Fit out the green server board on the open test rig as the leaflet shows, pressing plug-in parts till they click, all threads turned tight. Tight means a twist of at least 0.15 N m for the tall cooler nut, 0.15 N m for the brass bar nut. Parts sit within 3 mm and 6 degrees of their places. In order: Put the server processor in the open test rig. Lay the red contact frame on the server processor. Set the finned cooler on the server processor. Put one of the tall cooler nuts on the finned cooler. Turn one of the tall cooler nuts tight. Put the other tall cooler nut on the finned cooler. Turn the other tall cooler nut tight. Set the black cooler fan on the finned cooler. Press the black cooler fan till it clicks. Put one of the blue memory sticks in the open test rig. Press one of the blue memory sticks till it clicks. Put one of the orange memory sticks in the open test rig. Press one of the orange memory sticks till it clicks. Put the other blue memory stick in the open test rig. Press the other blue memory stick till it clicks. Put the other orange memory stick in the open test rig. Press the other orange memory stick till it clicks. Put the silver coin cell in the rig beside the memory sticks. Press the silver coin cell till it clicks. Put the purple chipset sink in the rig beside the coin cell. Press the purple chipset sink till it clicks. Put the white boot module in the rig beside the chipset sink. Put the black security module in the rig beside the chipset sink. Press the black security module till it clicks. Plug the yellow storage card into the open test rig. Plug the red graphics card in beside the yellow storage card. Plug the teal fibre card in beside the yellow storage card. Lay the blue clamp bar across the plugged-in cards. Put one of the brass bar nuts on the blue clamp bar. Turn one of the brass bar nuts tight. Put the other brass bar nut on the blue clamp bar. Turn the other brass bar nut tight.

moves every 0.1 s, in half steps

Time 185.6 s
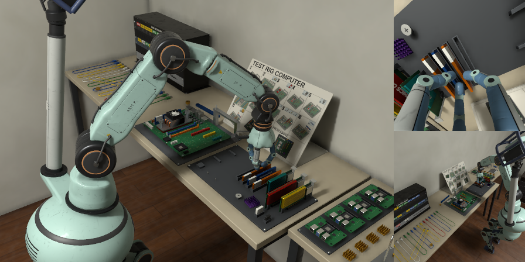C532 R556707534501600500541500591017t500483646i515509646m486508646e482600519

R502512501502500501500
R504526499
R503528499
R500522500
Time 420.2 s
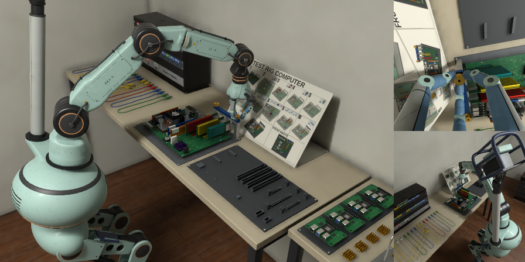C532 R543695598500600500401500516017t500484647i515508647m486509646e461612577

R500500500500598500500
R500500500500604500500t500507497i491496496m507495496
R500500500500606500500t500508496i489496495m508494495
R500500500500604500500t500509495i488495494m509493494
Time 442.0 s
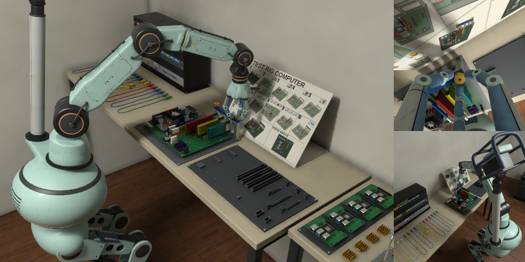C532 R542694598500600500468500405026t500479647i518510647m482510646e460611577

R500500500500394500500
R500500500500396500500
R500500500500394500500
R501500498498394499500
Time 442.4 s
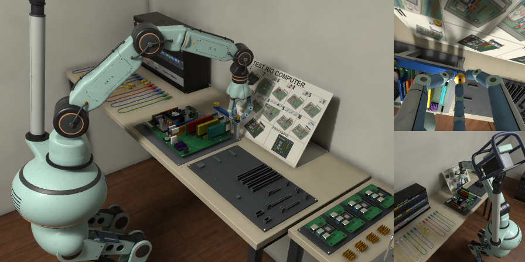C532 R542694598500600500544500410026t500479647i518510647m482510646e460611577

R501500498498394499500
R500500500499396502500
R499500502499394502500
R500500500500394500500
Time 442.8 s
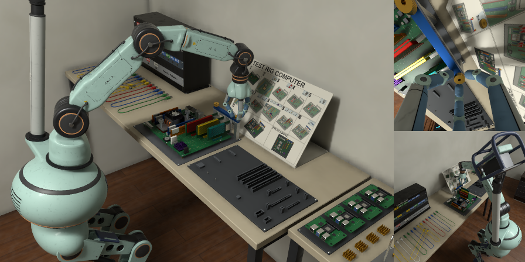C532 R542694598500600500591500458026t500479647i518510647m482510646e460611577

R500500500500394500500
R500500500500396500500
R500500500500394500500
R500500500499394502500
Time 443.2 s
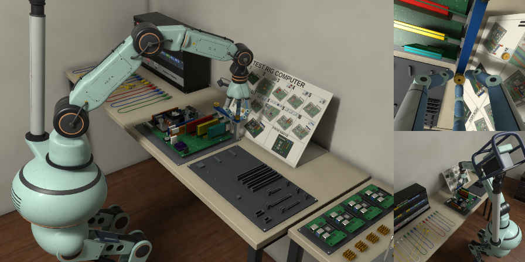C532 R542694598501600500590499544026t500479647i518510647m482510646e460611577

R500500500499396502500
R500500500500396500500
R500500500500394500500
R500500500500396500500
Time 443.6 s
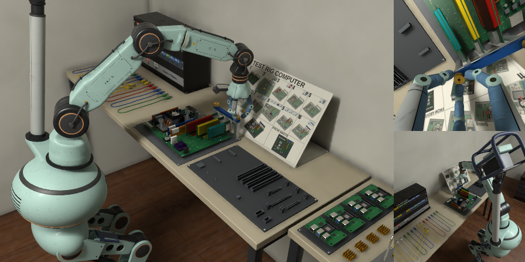C532 R542694598500600500533500594026t500479647i518510647m482510646e460611577

R500500500500394500500
R500500500500396500500
R500500500498394499500
R500500500498396499500
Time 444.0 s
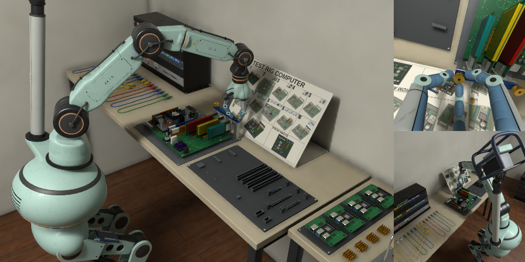C532 R542694598500600500466500594026t500479647i518510647m482510646e460611577

R500500500500396500500
R500500500500394500500
R500500500500394500500
R500500500500396500500
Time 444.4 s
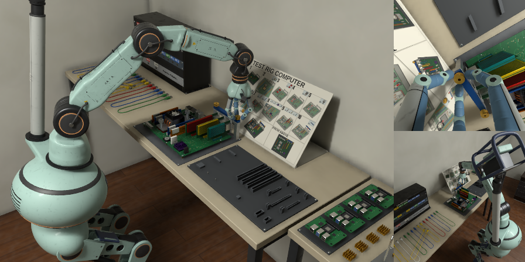C532 R542694598500600500406500533026t500479647i518510647m482510646e460611577

R500500500500420500500
R500500500500462500500
R500500500500490500500
hold
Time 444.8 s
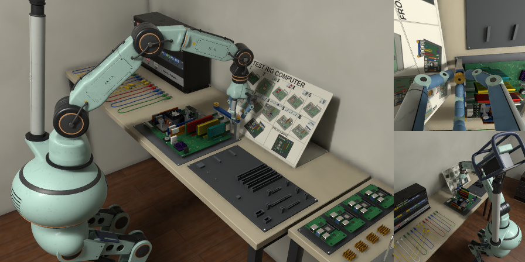C532 R543694598500600500400500497026t500479647i518510647m482510646e460611577

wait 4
R500502500
hold
hold
hold
Rt500505500i495497500m504498501
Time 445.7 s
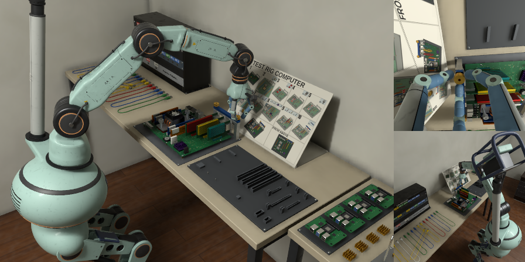C532 R543695598500600500400500497026t500479647i518510647m482510646e460611577

hold
Rt500505500i495497500m504498500
Rt500500499i499499500m506497500
Rt500503499i496497498m504498498
Rt500506497i491495495m508496496
Rt500508497i490494495m508496495
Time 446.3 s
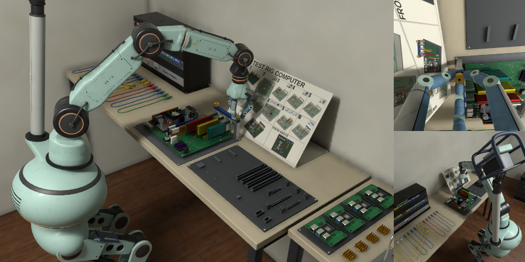C532 R542695598500600500400500497018t500483647i514509647m486508647e460611577

hold
Rm508496496
hold
R500500500500524500500
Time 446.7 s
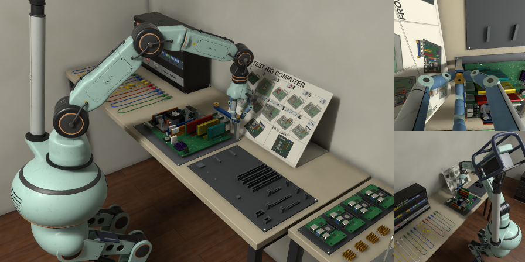C532 R543695598500600500400500499017t500483646i514509647m486508647e461611577

R500500500500566500500
R500500500500594500500
R500500500500606500500
R500500500500606500500t500507497i489494494m509493495
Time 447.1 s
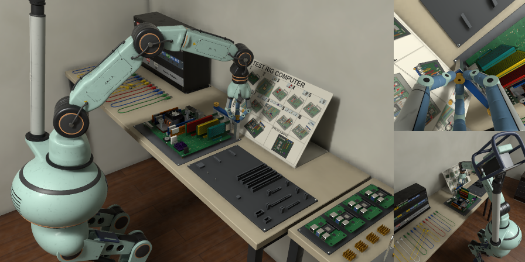C532 R543695598500600500423500564017t500484646i515508647m486509647e461611577

R500500500500606500500t500508496i487494493m510492494
R500498500500604500500t500509496
R500498500500604500500
R500500500500606500500
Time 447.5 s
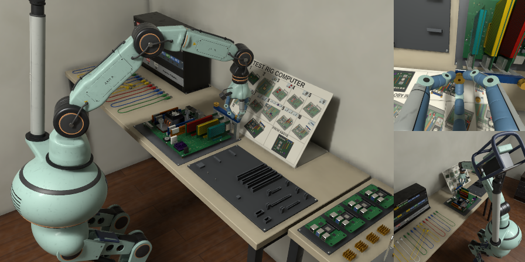C532 R543695598500600500491500600017t500484646i514508647m486508647e461611577

R500498500500606500500
R500498500500604500500
R500500500501606498500
R500498500501606498500
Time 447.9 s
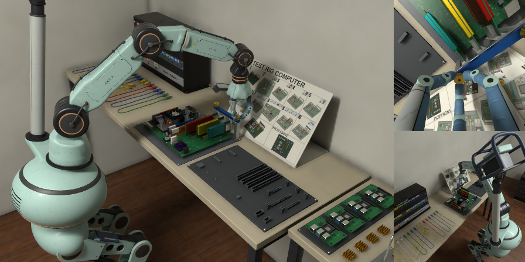C532 R543695598501600500564500577017t500484646i514508647m486508646e461611577

R498498499502606501500
R500498500502582501500
R500498500500542500500
Rt500507497i489495495m508493496
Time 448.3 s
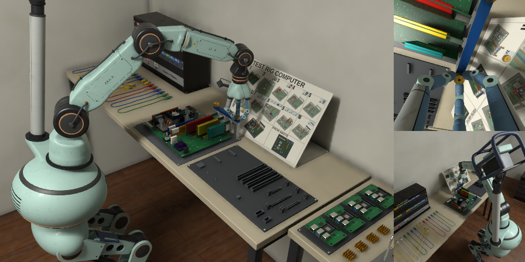C532 R543695598500600500592500540017t500484646i514508647m486508646e461612577

Rt500506498i490497496m506494497
R500498500500500500500t500507497i489496495m507493496
Rt500514493i481491489m515489490
Rt500522487i472485480m526483481
Rt500526484i468483475m530481476
Rt500523486i470485478m527482479
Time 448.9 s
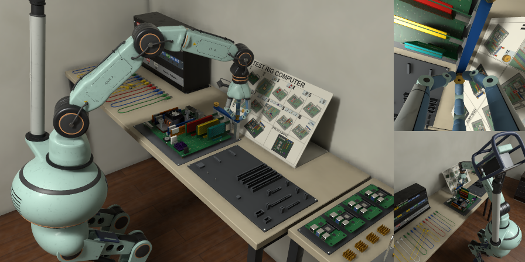C532 R543695598500600500592500539015t500484646i514507646m487507646e461612577

R500498500500506500500t500518490i476488484m521486485
R500498500500512500500t500518491
R500498500500516500500t500519490i475487483m523485484
R500498500500518500500t500522488i472485480m525483481
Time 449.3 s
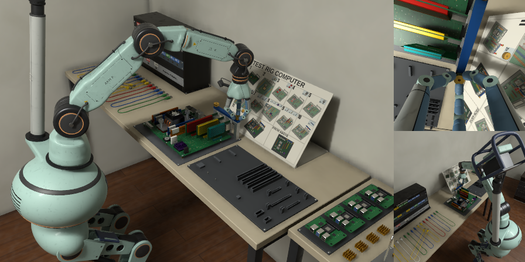C532 R543695598500600500595500532015t500484646i514507646m487508646e461612577

R500498500500520500500t500524486i469484477m528482478
R500498500500520500500t500522488i472486480m525483481
R500498500500518500500t500524486i469484477m528482478
R500498500500518500500t500525484i468484475m529481476
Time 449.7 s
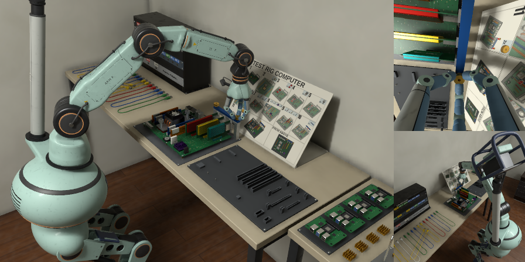C532 R543695598500600500598500520015t500484646i514507646m487508646e461612577

R500498500500518500500
R500498500500518500500t500525485
R500498500501520498500
R500498500501520498500
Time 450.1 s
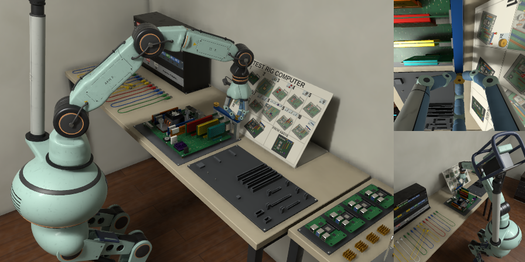C532 R543695598500600500600500507015t500485646i514507646m487508646e461611577

R500498500500520500500
R500498500500518500500
R500498500500518500500
R500498500500520500500
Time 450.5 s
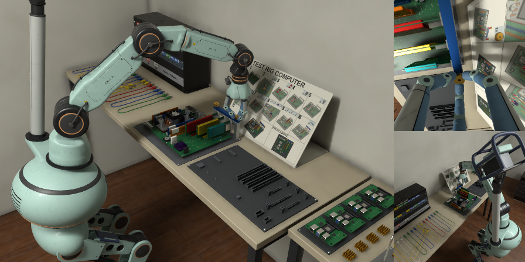C532 R543695598500600500600500493015t500485646i514507646m487508646e461611577

R500498500500520500500
R500498500500518500500i467485475m528479476
R500498500500518500500
R500498500500518500500
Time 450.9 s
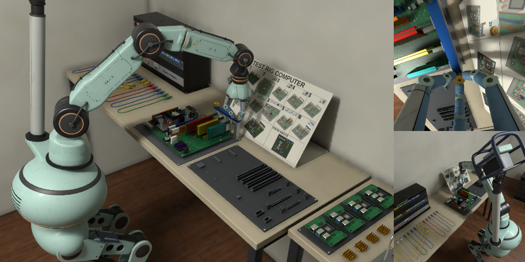C532 R543695598500600500597500477015t500485646i514507646m487508646e461611577

R500498500500520500500
R500498500500520500500
R500498500500520500500
R500498500500520500500
